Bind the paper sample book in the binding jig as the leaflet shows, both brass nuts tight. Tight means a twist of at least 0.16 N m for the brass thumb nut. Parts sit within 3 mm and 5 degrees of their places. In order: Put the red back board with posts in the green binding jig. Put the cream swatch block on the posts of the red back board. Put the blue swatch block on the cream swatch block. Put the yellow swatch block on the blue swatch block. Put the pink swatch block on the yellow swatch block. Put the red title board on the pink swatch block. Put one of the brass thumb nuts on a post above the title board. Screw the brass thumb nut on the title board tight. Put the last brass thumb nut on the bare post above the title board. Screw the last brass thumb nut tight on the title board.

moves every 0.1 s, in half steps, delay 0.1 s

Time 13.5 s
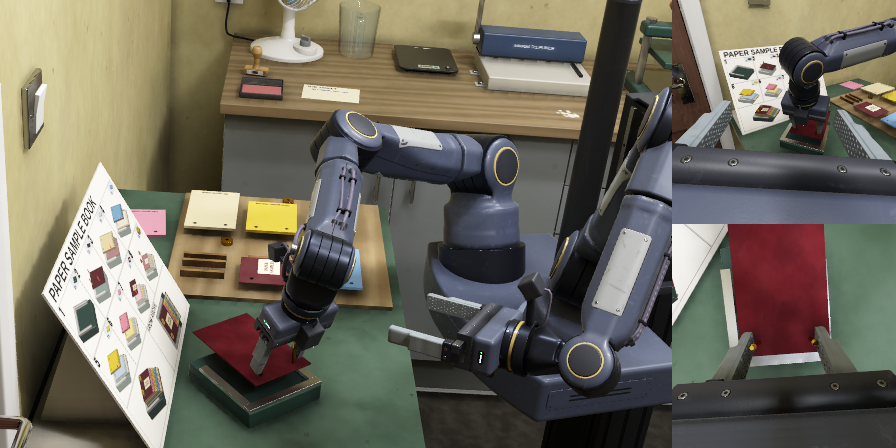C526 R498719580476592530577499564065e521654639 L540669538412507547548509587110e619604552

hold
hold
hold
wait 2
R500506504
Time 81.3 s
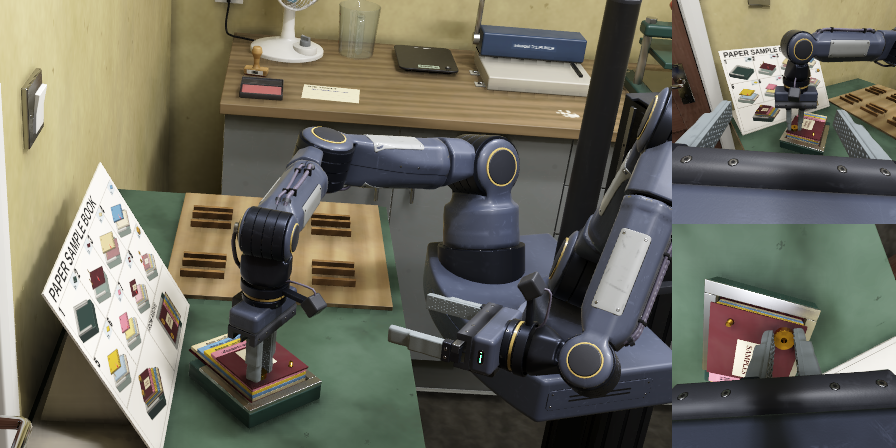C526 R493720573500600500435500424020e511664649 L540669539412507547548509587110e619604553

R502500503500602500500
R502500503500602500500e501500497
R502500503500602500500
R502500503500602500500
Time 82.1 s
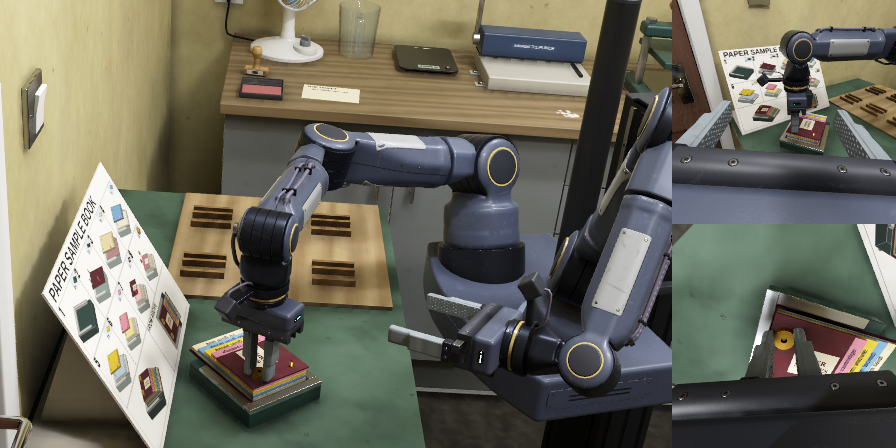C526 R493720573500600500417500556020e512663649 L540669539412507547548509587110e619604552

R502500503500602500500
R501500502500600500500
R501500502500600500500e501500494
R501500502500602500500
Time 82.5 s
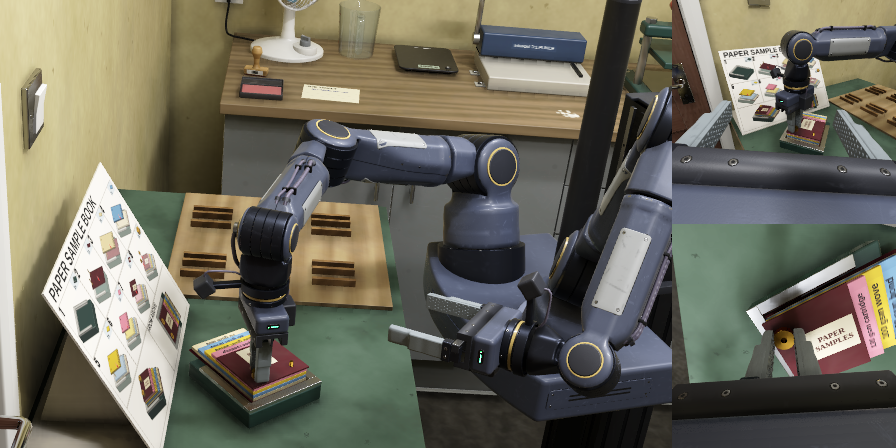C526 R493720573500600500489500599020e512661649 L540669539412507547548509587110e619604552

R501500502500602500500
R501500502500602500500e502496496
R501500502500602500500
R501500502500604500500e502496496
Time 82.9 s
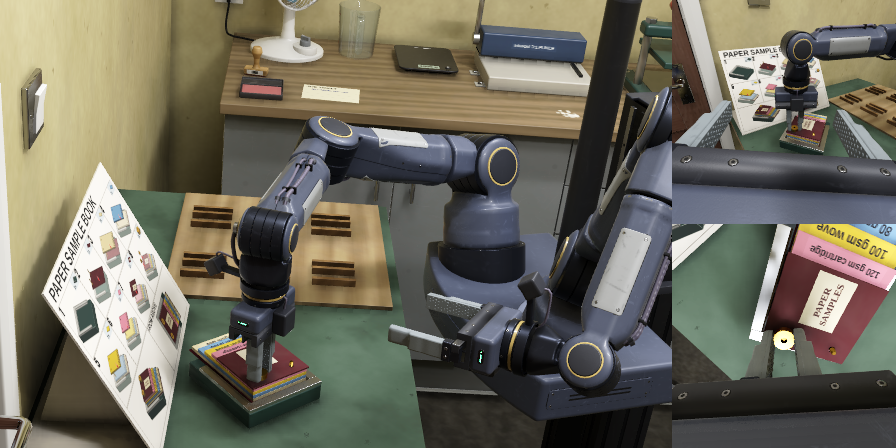C526 R493720573500600500553500585020e512660649 L540669539412507547548509587110e619604552

R501500502500602500500
R501500502500594500500e501500497
R501500502500556500500
R501500502500520500500
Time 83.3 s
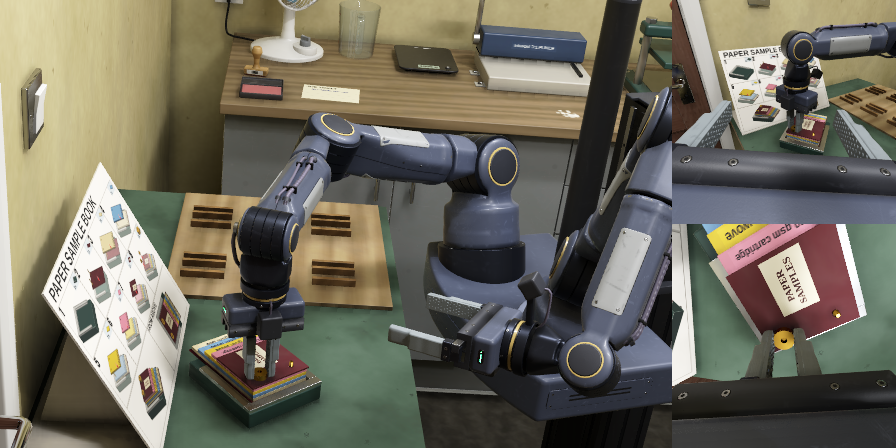C526 R493720573500600500597500524020e513659649 L540669539412507547548509587110e619604552

hold
hold
R501500502500498500514
R501500502500498500510
hold
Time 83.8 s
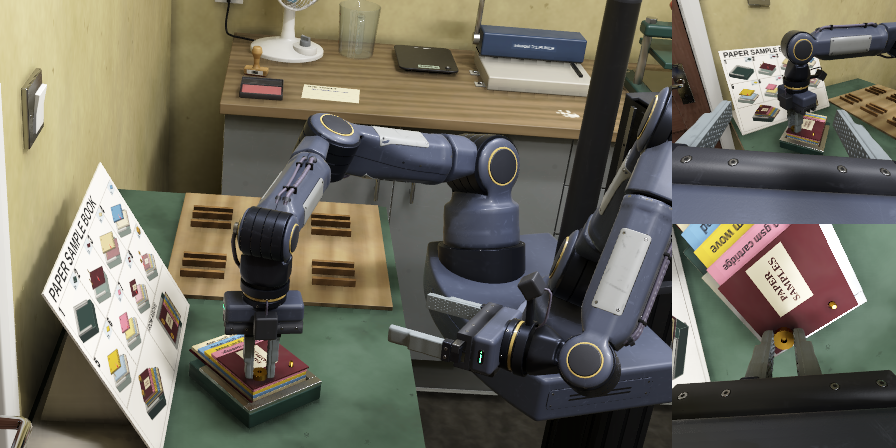C526 R493720573500600500599500516020e513659649 L540669539412507547548509587110e619604552

hold
hold
hold
R502498503500492500500
R501498502500454500500
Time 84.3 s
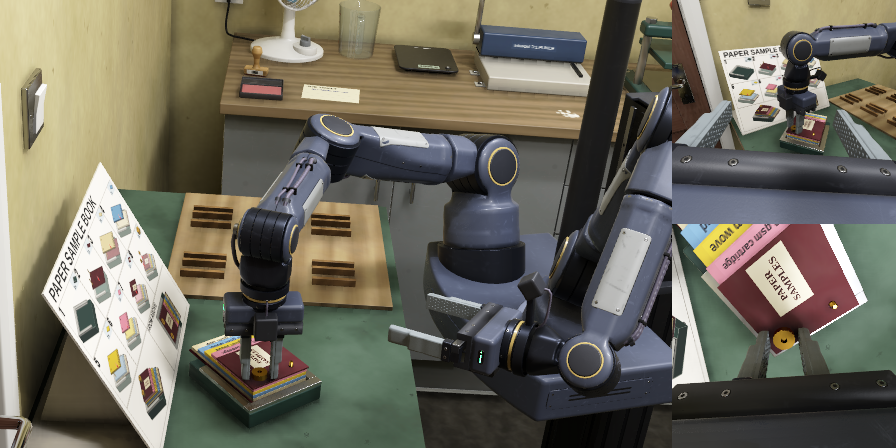C526 R493720573500600500599500516030e513659649 L540669539412507547548509587110e619604552

R501498502500412500500
R502498503500392500500e498510501
R502498503500390500500
R499498503499388498500
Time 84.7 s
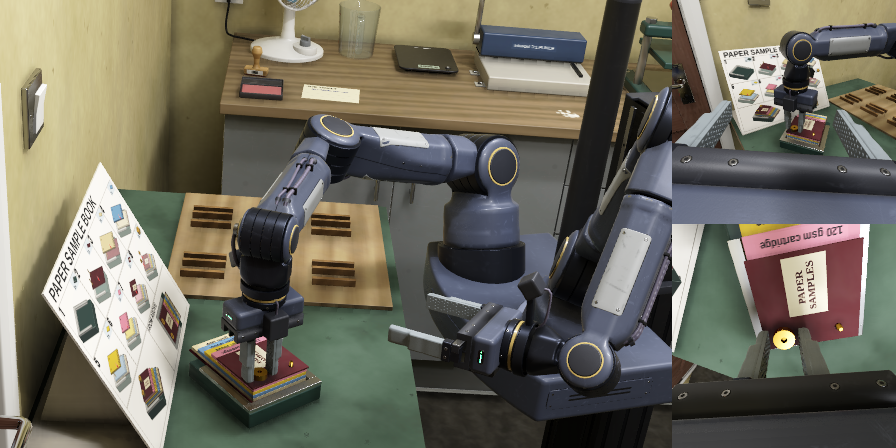C526 R493720573500600501576499565030e513660649 L540669539412507547548509587110e619604552

R499498503499392498500e499510498
R501498502500392500500
R502498503498390501500e496510498
R502498503498390501500
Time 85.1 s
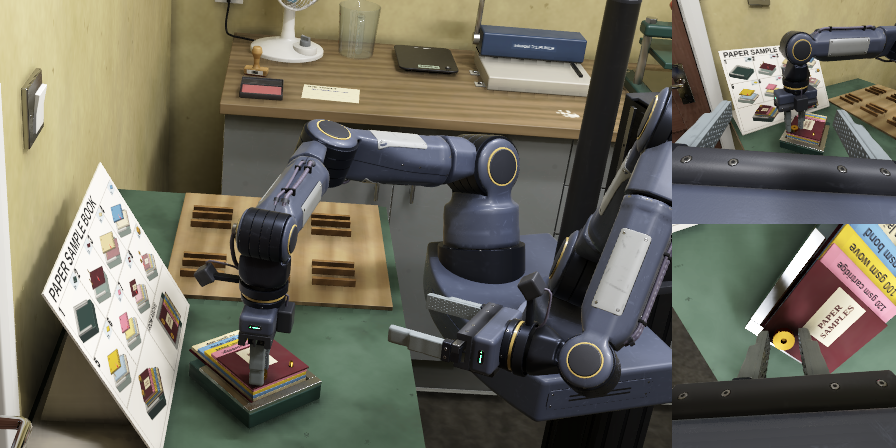C526 R493720573501600501503499600030e512661649 L540669539412507547548509587110e619604552

R501500502500390500500
R501498502500390500500e500510493
R501498502500392500500
R502498503500392500500
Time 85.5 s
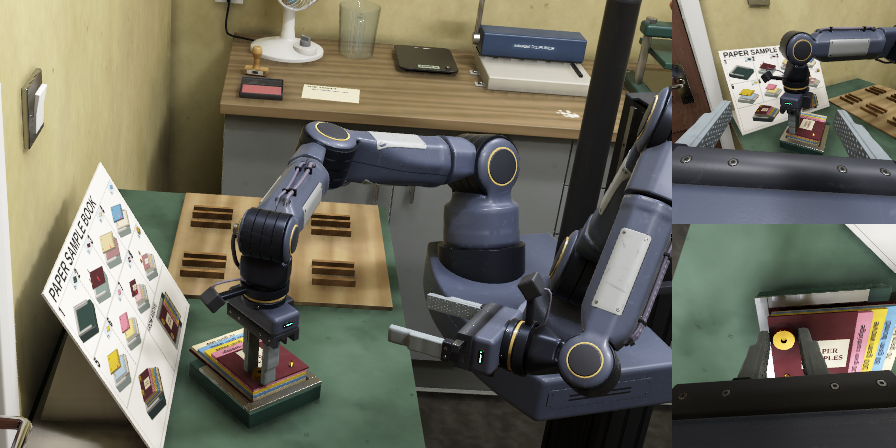C526 R493720573500600500427500569030e512663649 L540669539412507547548509587110e619604552

R502498503500390500500e500506496
R501498502500388500500
R501498502500390500500
R501496502498390501500e498508504
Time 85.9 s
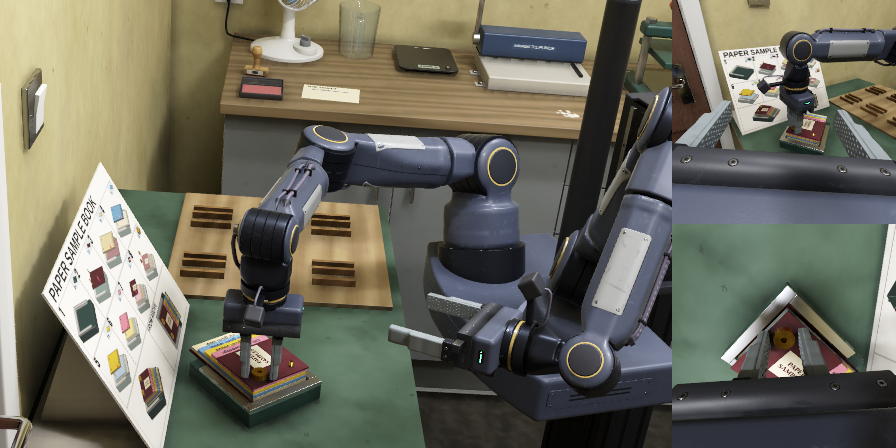C526 R493720573500600501400500492030e512664649 L540669539412507547548509587110e619604552

R502498503500390500500
R500500504500394500500
R501498502499390498500e500506500
R501498502499390498500
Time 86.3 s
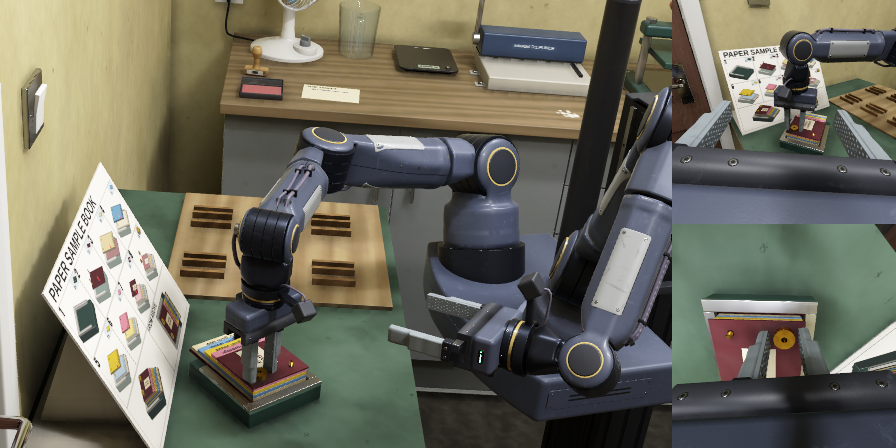C526 R493720573500600501439500421030e511664649 L540669539412507547548509587110e619604552

R501498502500392500500e501510497
R501498502498392501500
R502500503498392501500
R500498504500390500500e500504500
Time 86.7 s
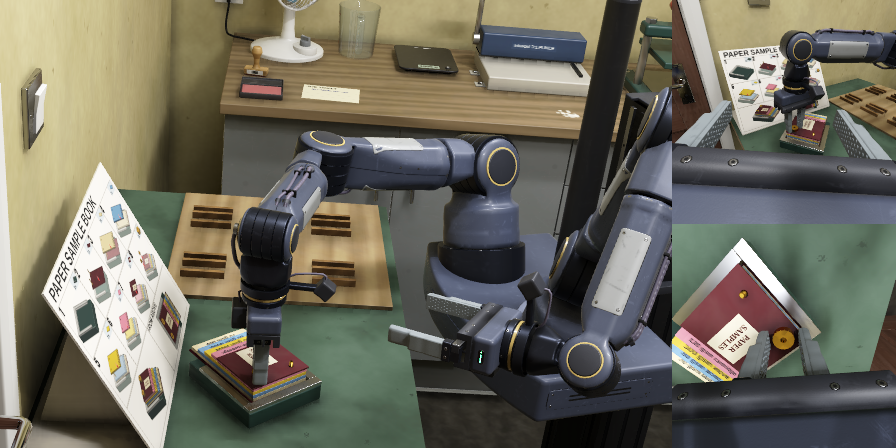C526 R493720573500600500518500402030e511666649 L540669539412507547548509587110e619604552

R501498502500398500500
R501498502500436500500
hold
hold
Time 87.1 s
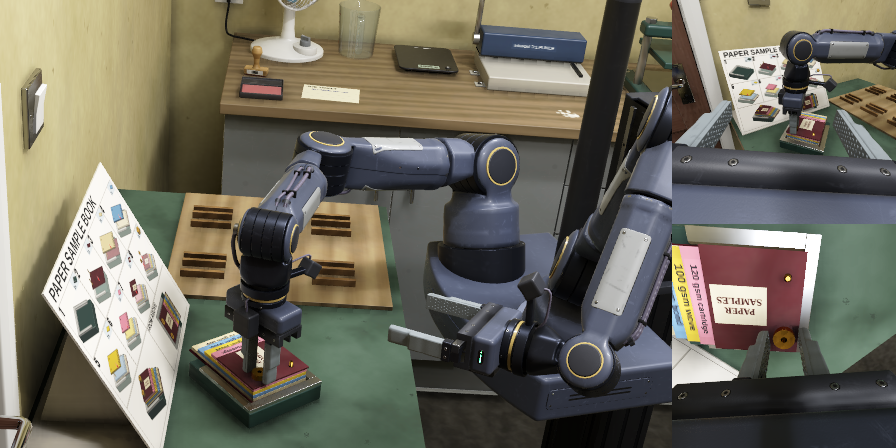C526 R493720573500600500577500436030e511666649 L540669539412507547548509587110e619604552

R502498503500500500480
hold
hold
hold
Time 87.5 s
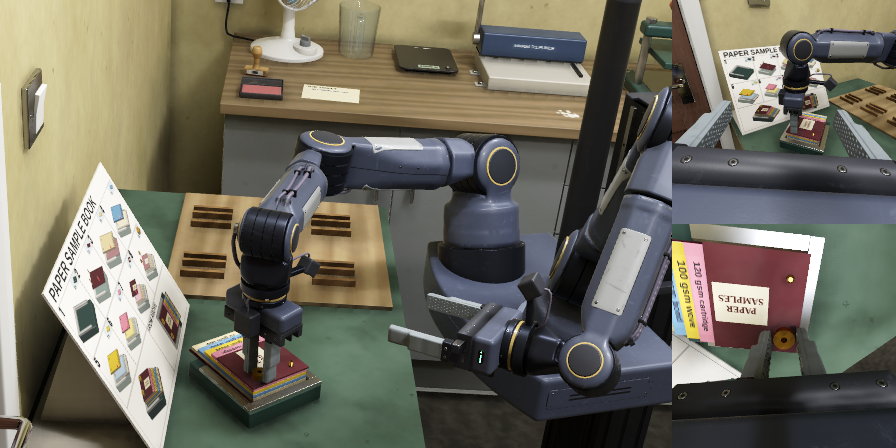C526 R493720573500600501577500436021e511666649 L540669539412507547548509587110e619604552

hold
hold
R501498502498508501500
R501500502498546501500
R501500502500588500500e502504499
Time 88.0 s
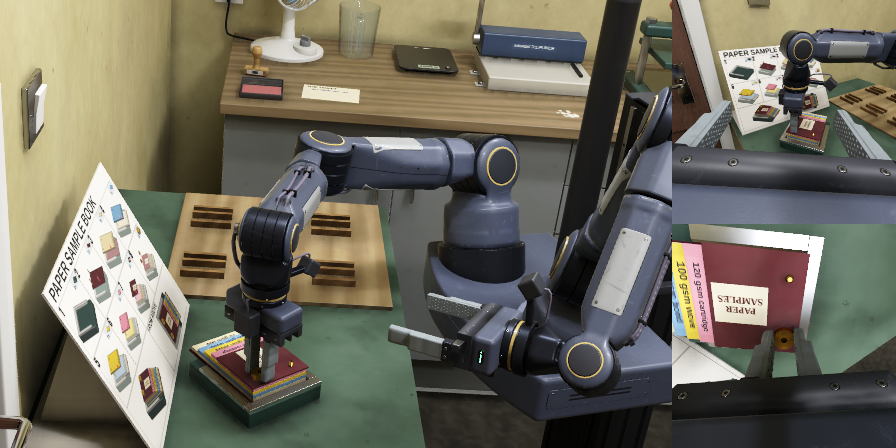C526 R493720573500600500576500434020e511666649 L540669539412507547548509587110e619604552

R501500502500606500500
R499498503500610500500
R499500503500612500500e501502497
R501500502500610500500
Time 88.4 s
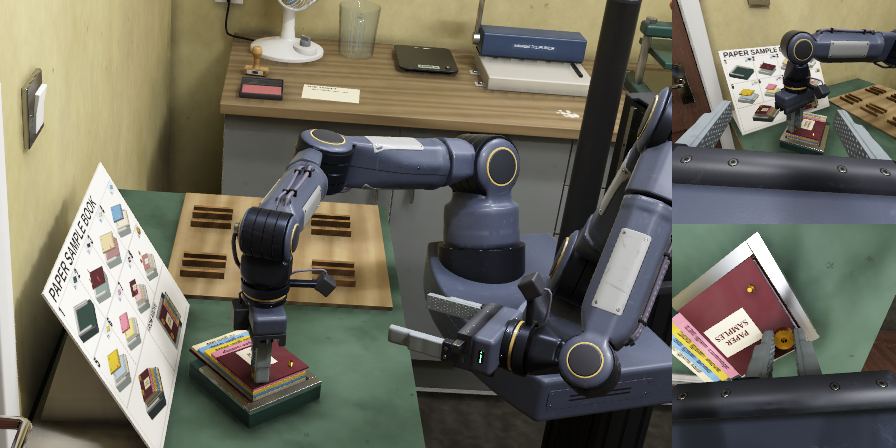C526 R493720573500600500512500401020e511665649 L540669539412507547548509587110e619604552

R502500503500608500500
R502500503500608500500e501498497
R502500503500612500500
R502498503500608500500
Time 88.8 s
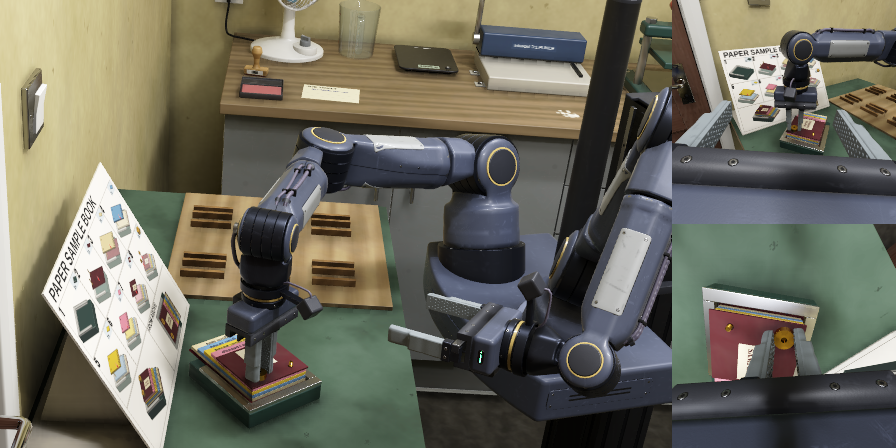C526 R493720573500600500434500425020e511665649 L540669539412507547548509587110e619604552

R502500503500608500500e501500497
R502500503500610500500
R502500503502610499500
R502500503502612499500e503498498
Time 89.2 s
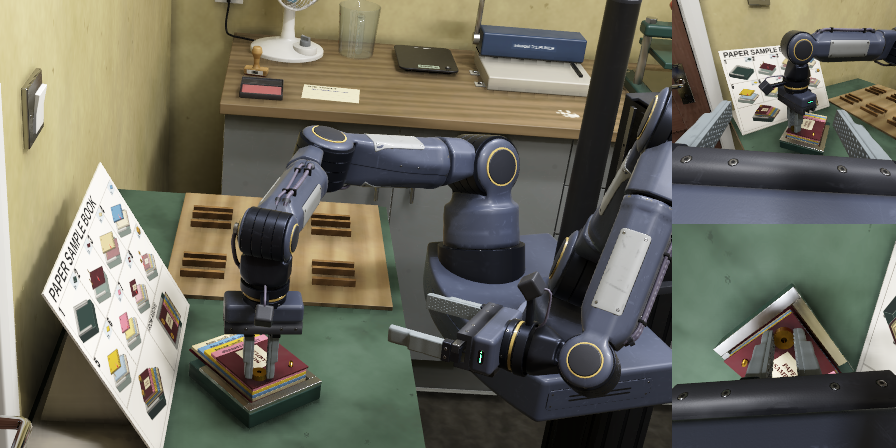C526 R493720573500600500400500497020e511664649 L540669539412507547548509587110e619604552

R502500503500610500500
R502498503500608500500e501498497
R502500503502608499500
R501500502500610500500
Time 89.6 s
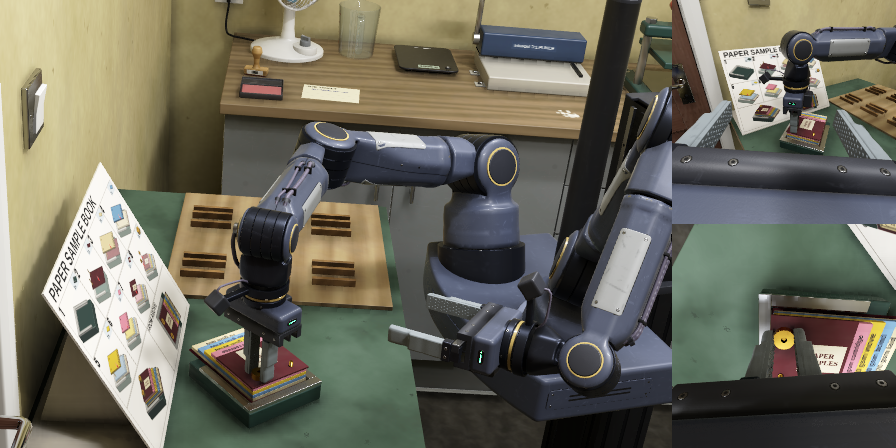C526 R493720573500600500432500573020e512662649 L540669539412507547548509587110e619604552

R501500502500610500500e502496496
R501500502501610502500
R501498502501610502500e502502499
R501498502500610500500
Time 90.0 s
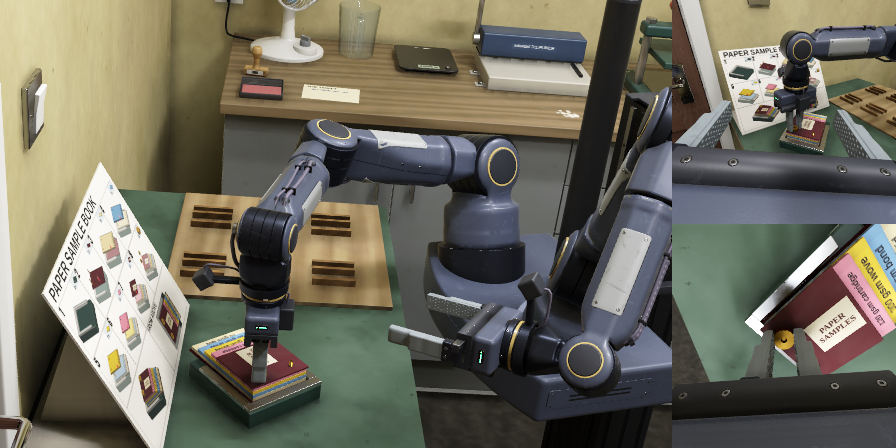C526 R493720573500600500508500600020e512661649 L540669539412507547548509587110e619604552

R501498502500610500500
R501498502500610500500
R501498502500610500500e502496499
R501500502500604500500
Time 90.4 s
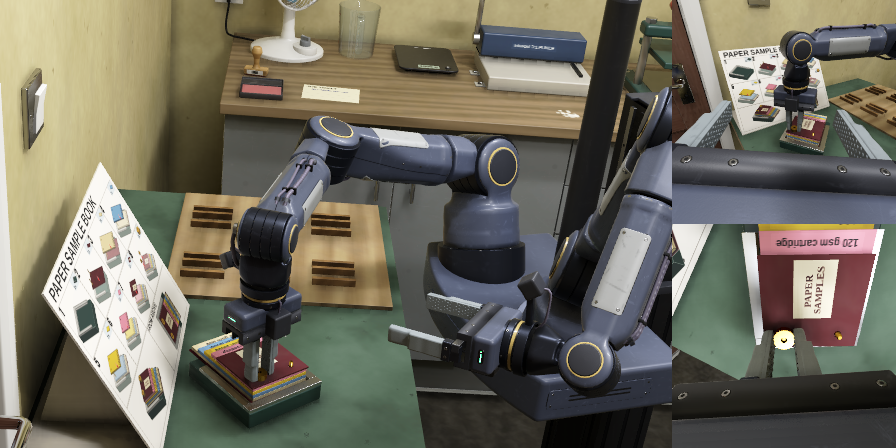C526 R493720573500600500585499553020e513659649 L540669539412507547548509587110e619604552

R502498503500566500500
hold
hold
hold
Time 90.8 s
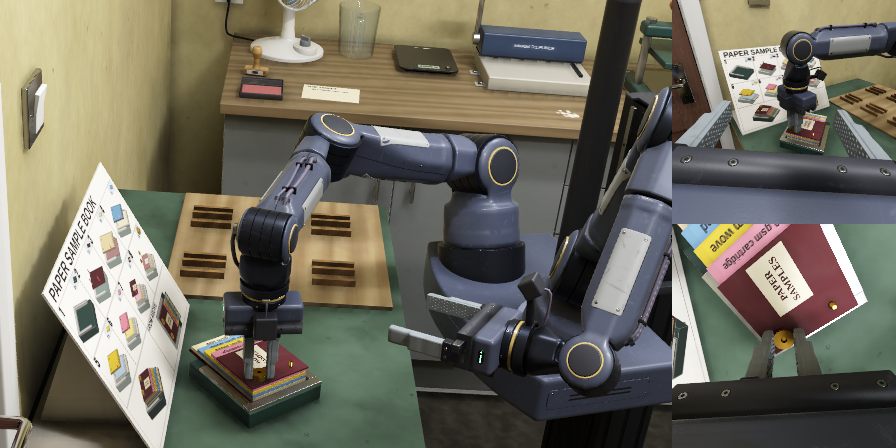C526 R493720573501600500599499516020e513658649 L540669539412507547548509587110e619604552

R501498502500500500515
R501498502500500500510
hold
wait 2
R502500503
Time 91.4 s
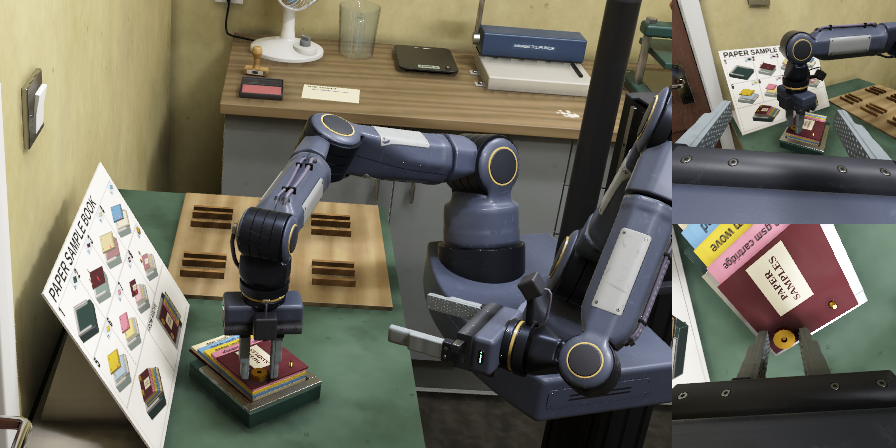C526 R493720573501600500599499516030e513658649 L540669539412507547548509587110e619604552

R502500503500476500500
R502498503500430500500e499510498
R501498502500400500500
R499498503498390501500
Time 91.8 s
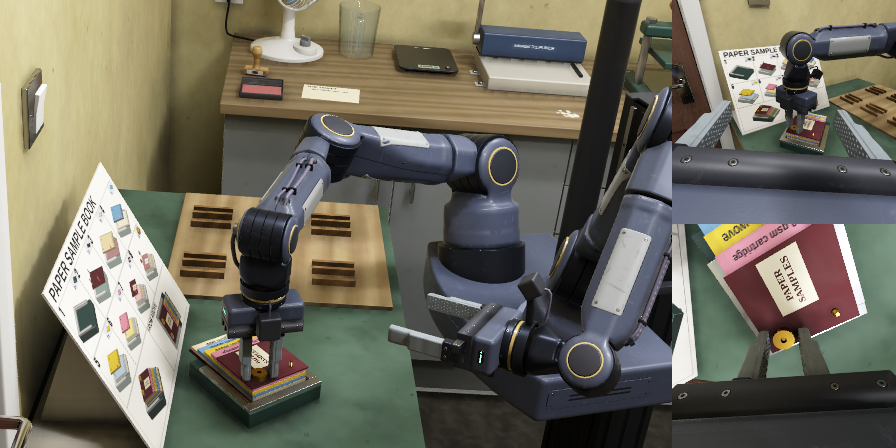C526 R493720573501600500592499539030e513659649 L540669539412507547548509587110e619604552

R501498502498390501500e497510502
R502498503500390500500
R502500503500390500500
R501498502500390500500e499510498
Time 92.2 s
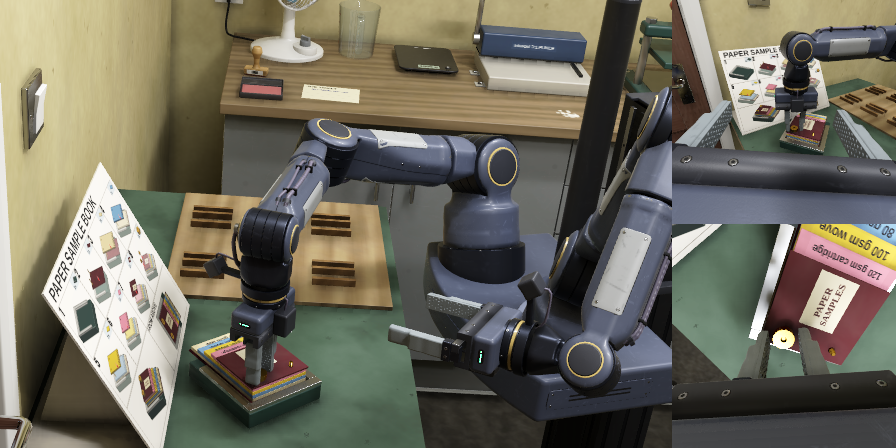C526 R493720573500600500533500594030e512661649 L540669539412507547548509587110e619604552

R501498502500390500500
R502498503500390500500
R502498503500390500500e499510498
R501498502500390500500
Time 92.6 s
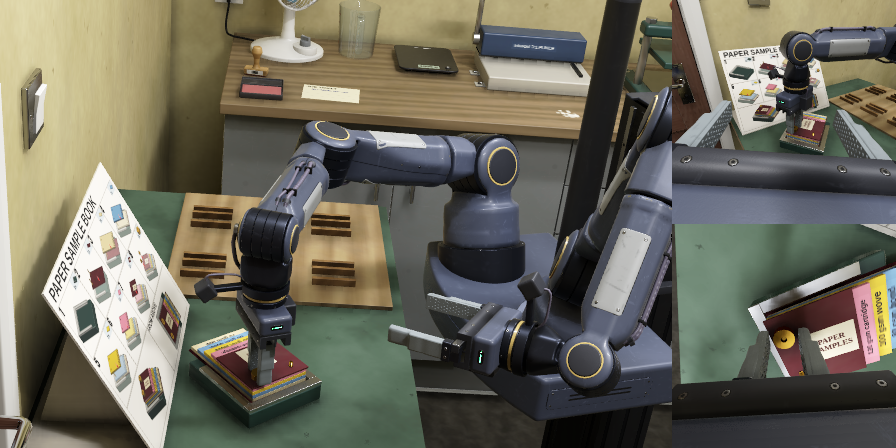C526 R493720573500600500452500588030e512662649 L540669539412507547548509587110e619604552

R499500503500390500500
R499498503500392500500e501506497
R502498503500388500500
R502498503500388500500
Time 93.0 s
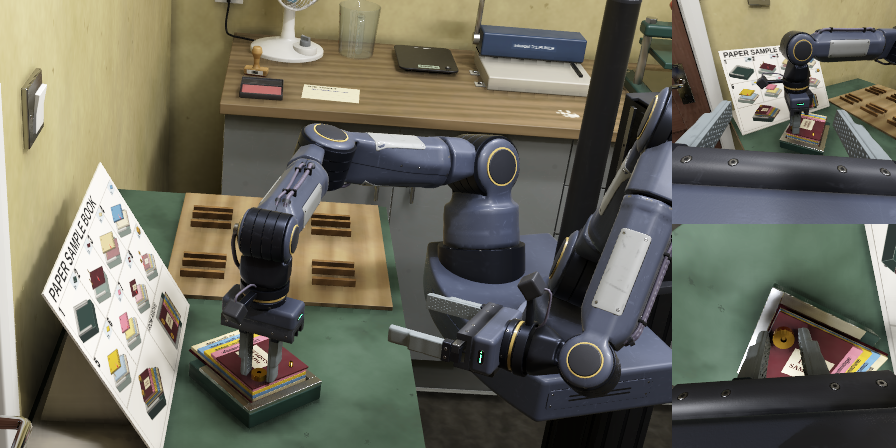C526 R493720573500600500403500524030e512663649 L540669539412507547548509587110e619604552

R501498502500390500500e500508500
R501498502500392500500
R501498502500392500500
R501498502500392500500e501506502
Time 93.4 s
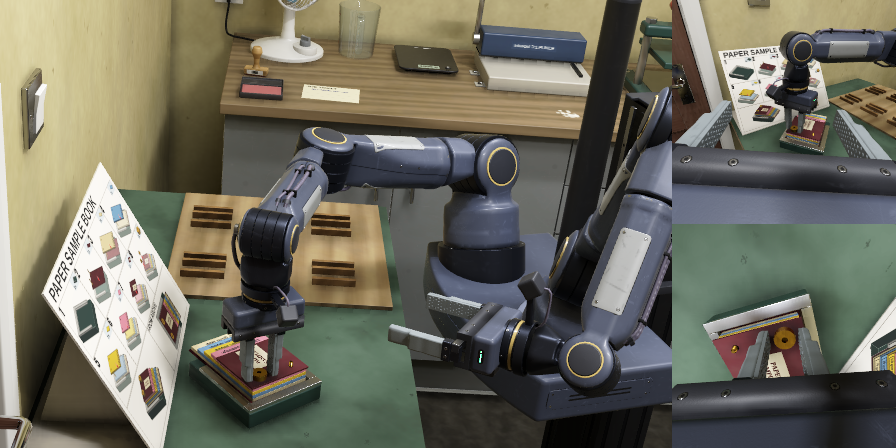C526 R493720573500600501423500436030e512664649 L540669539412507547548509587110e619604552

R502498503500388500500
R502500503499392498500e498510501
R501498502499388498500
R499500503498390501500
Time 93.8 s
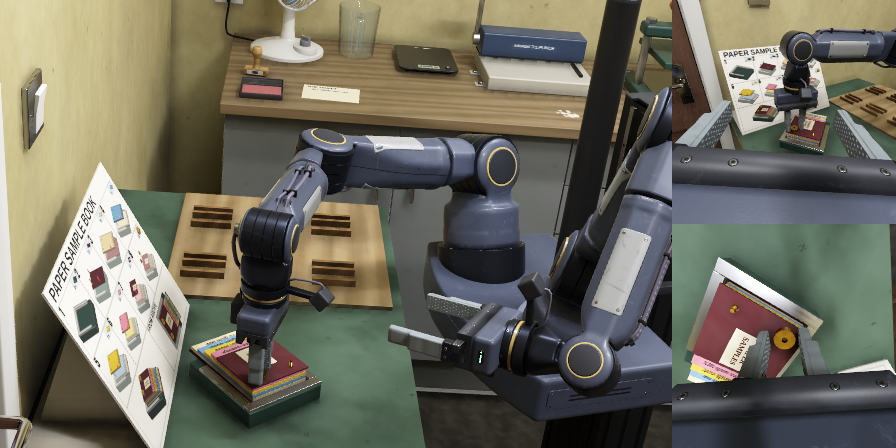C526 R493720573500600500486500401030e511665649 L540669539412507547548509587110e619604552

R501498502498390501500e499504503
R502498503500392500500
R501498502500414500500
R501496502500460500500
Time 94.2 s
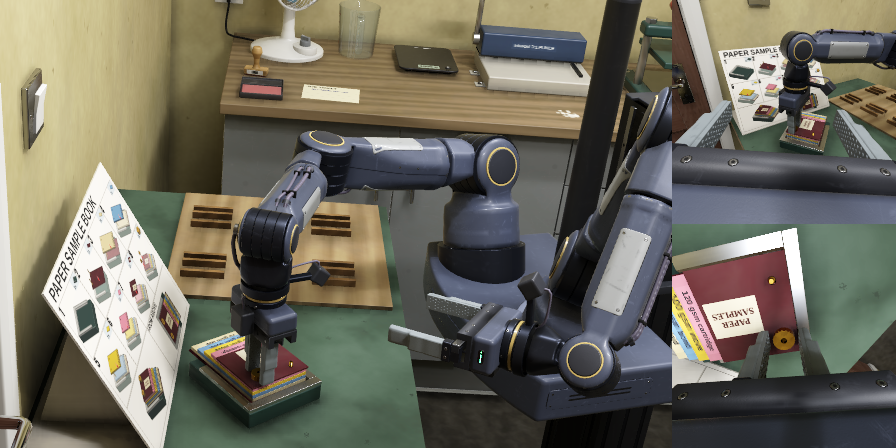C526 R493720573500600500564500423030e511666649 L540669539412507547548509587110e619604552

R502498503500490500500
hold
R499498503500500500480
hold
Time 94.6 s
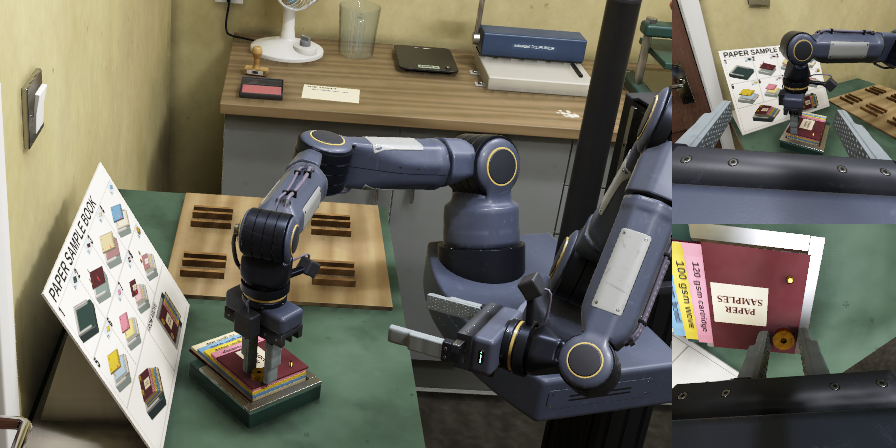C526 R493720573500600500577500436030e511666649 L540669539412507547548509587110e619604552

hold
hold
hold
hold
R502500503498526501500e497506499
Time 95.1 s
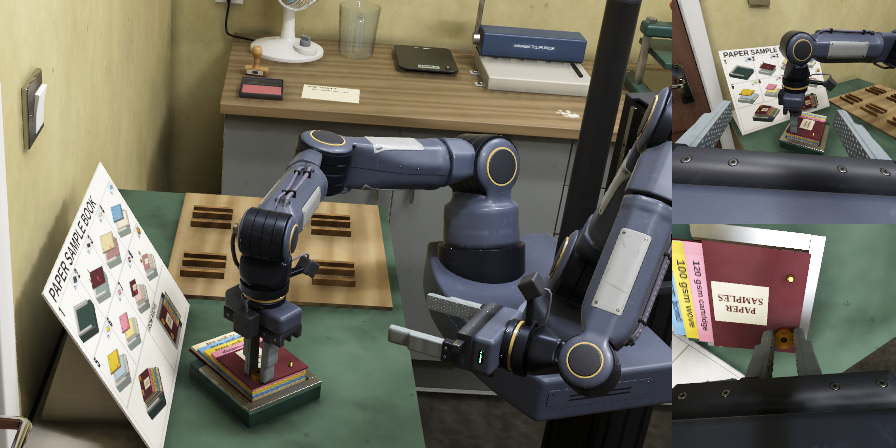C526 R493720573500600501577500436020e511665649 L540669539412507547548509587110e619604552

R502500503498570501500
R502500503500600500500e501502497
R502500503500610500500
R502500503500610500500e501500497
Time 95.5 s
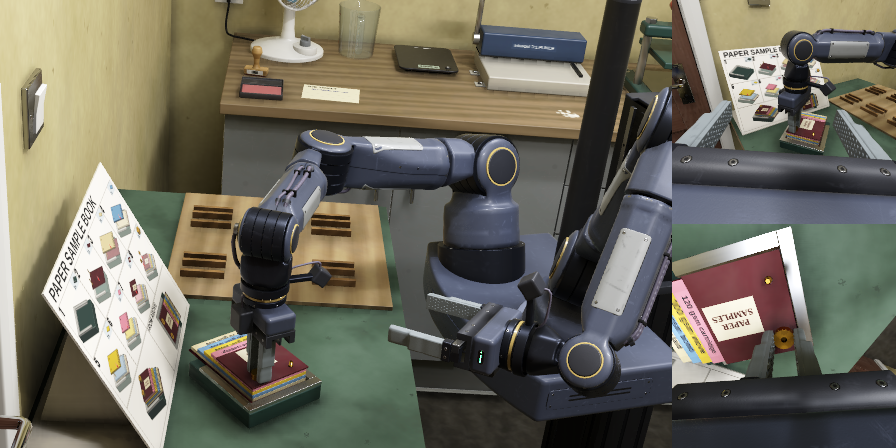C526 R493720573500600500542500409020e511666649 L540669539412507547548509587110e619604552

R501500502500612500500
R501500502500610500500
R501500502500608500500e502498496
R501500502500610500500
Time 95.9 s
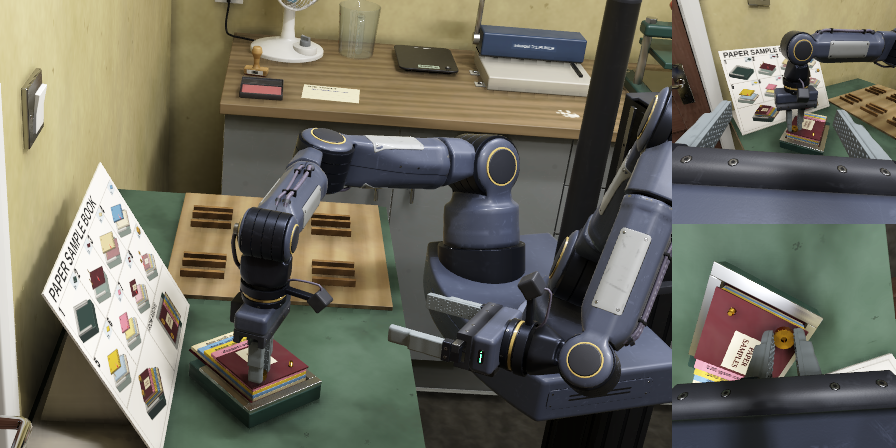C526 R493720573500600500460500408020e511664649 L540669539412507547548509587110e619604552

R502500503500608500500e500502500
R502500503500610500500
R502500503500610500500
R501500502500612500500e502498496
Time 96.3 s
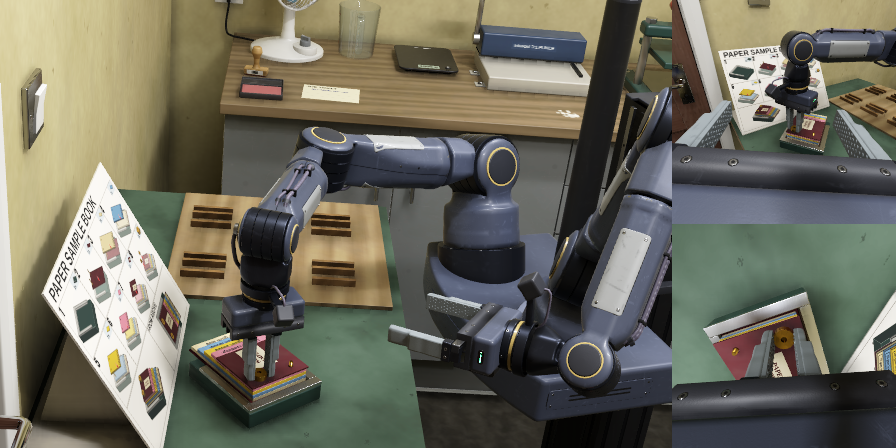C526 R493720573500600500406500467020e511664649 L540669539412507547548509587110e619604552

R501500502500610500500
R501500502500610500500e502500499
R502500503500610500500
R502500503500612500500
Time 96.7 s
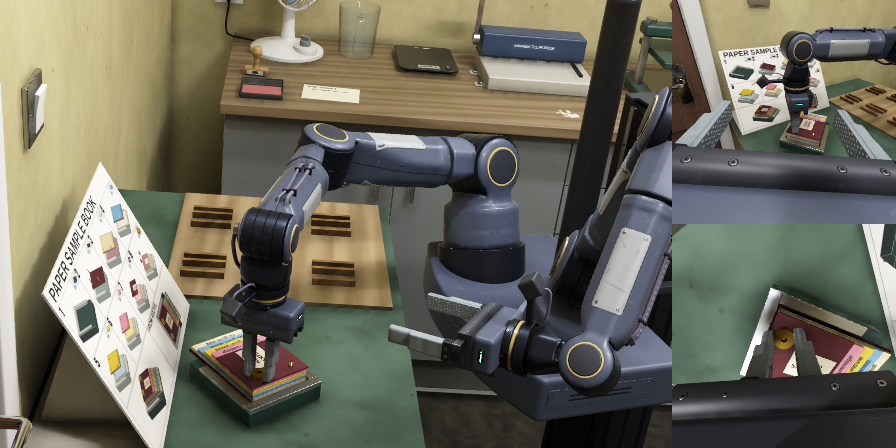C526 R493720573500600500412500548020e512663649 L540669539412507547548509587110e619604552

R502500503502610499500e503498498
R501500502502610499500
R501500502500610500500e501500494
R501500502500608500500
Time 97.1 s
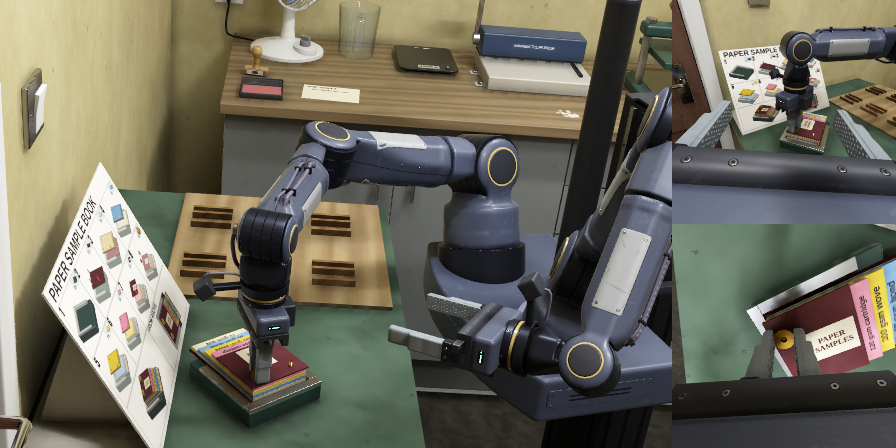C526 R493720573501600501478500597020e512662649 L540669539412507547548509587110e619604552

R501500502500608500500
R502500503501608502500e502496499
R502500503501610502500
R502500503500612500500
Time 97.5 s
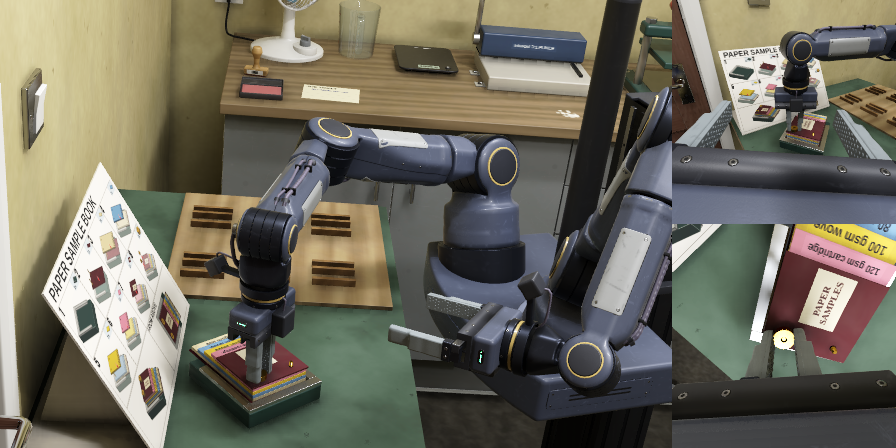C526 R493720573501600500556500583020e512660649 L540669539412507547548509587110e619604552

R502500503500608500500e502496499
R502500503500584500500
R501500502500542500500
hold
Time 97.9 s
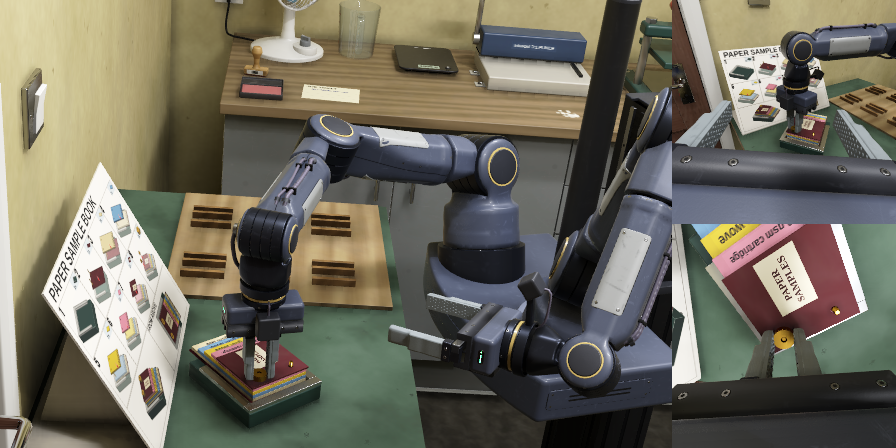C526 R493720573500600500598500521020e513659649 L540669539412507547548509587110e619604552

hold
R502500503500500500515
R502500503500500500510
hold
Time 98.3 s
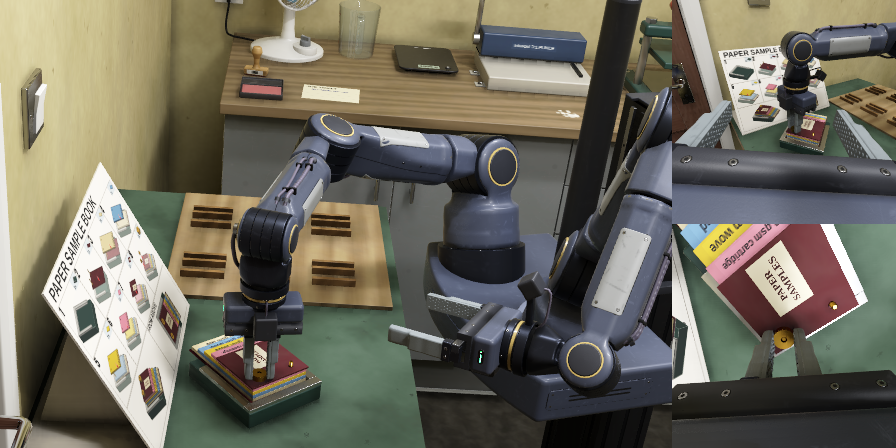C526 R493721573501600500599499516026e513659649 L540669539412507547548509587110e619604552

R501498502
hold
hold
R502498503500492500500
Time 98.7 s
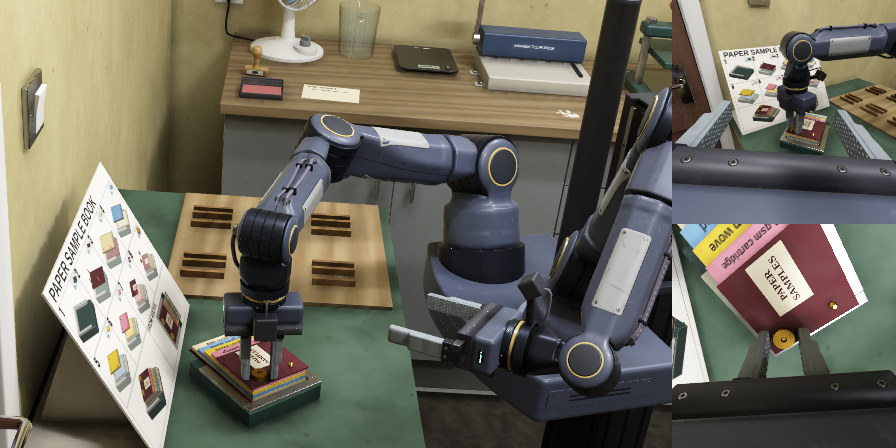C526 R493721573501600500599499516030e513659649 L540669539412507547548509587110e619604552

R502498503500454500500
R501498502500412500500e499512498
R501498502500392500500
R499500503500390500500
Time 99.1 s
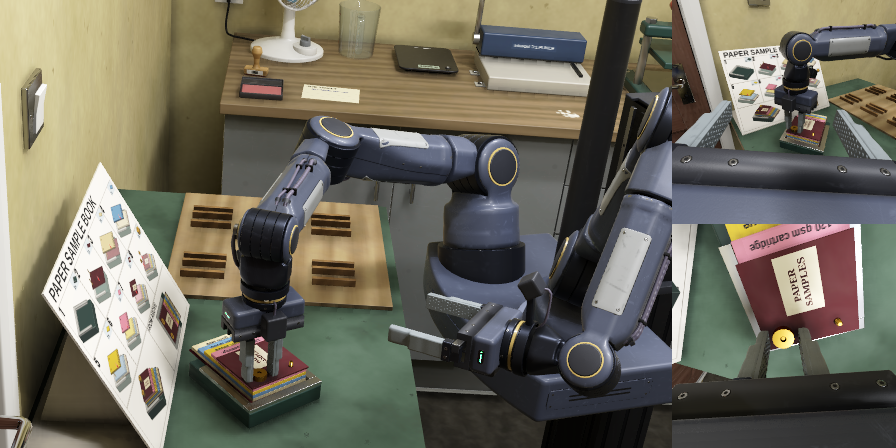C526 R493721573501600500582499558030e513660649 L540669539412507547548509587110e619604552

R500498504498392501500e496510500
R502498503497390499500
R501498502499390498500
R501498502500388500500e500508493
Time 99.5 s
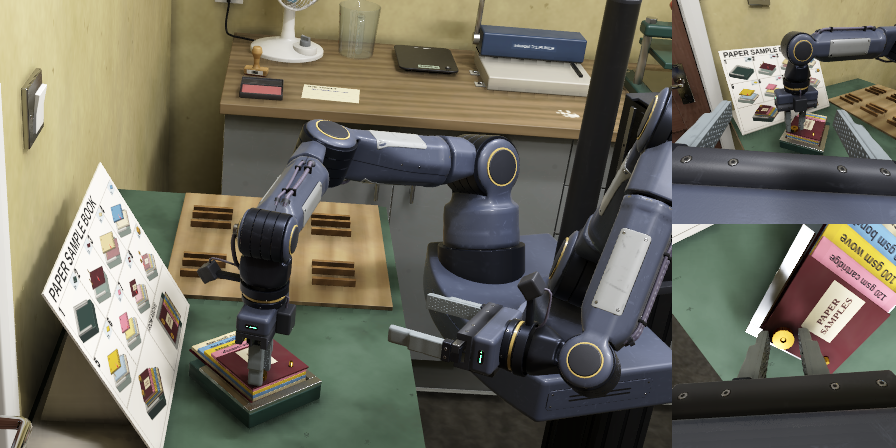C526 R493721573501600500512500599030e512661649 L540669539412507547548509587110e619604552

R502498503500392500500
R502498503500392500500
R501498502500388500500e501508494
R501498502500388500500
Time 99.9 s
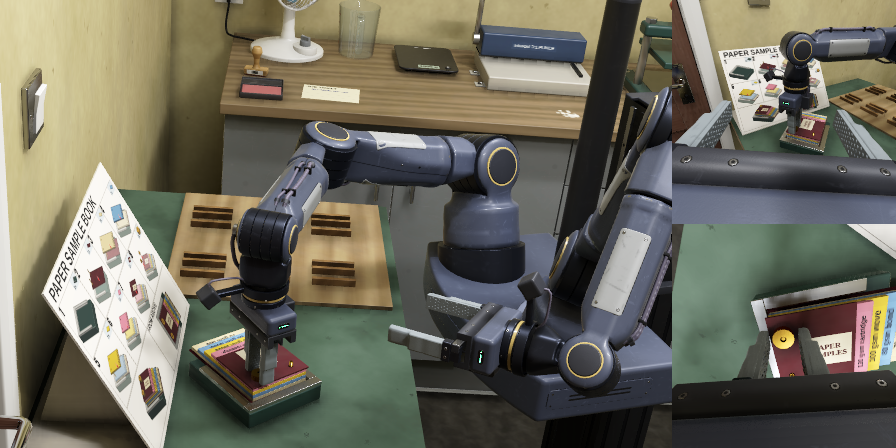C526 R493720573500600501435500576030e512662649 L540669539412507547548509587110e619604552

R501500502500390500500
R502498503498392501500e497508502
R502498503498390501500
R499498503500392500500
